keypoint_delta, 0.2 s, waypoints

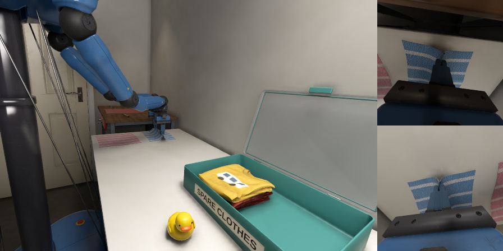R -164 339 1203, 3 100 1, -90 3 -44, 2. L -249 338 1377, 3 100 2, 90 -3 44, 2. Base. Camera 1169, 1 22 97, 100 -6 0

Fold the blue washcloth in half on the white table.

R497472498512498505504500501 L497473499510498504502500500 B500500500
